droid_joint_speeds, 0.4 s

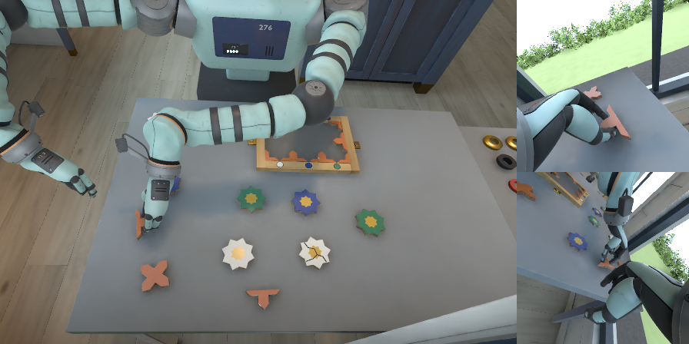R joints 72 93 -61 96 147 -69 -35, 518 -348 922, 0 0 -100, 42 91 0, 28, tips 13 11 104, 13 68 105, 5 36 62. L joints 102 4 -75 65 69 -85 136, 571 -214 884, 10 -40 -91, -97 -25 0, 8, tips 13 -24 105, 13 -54 105, 6 -36 56. Torso joints 167. Base. Camera 843 -25 1482, -56 7 -83, 1 100 7

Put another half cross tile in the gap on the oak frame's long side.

[0.00, 0.00, 0.00, 0.00, -0.01, 0.00, 0.01, 0.65, 0.000, 0.000, 0.000, 0.000, 0.000, 0.000, 0.000, 0.000, 0.000, -0.08, 0.54, 0.10, 0.86, 0.10, -0.06, -0.16, 1.00, 0.002, -0.003, -0.003, 0.002, 0.004, 0.000, 0.000, 0.000, 0.000, 0.000, 0.000, 0.000, 0.000]
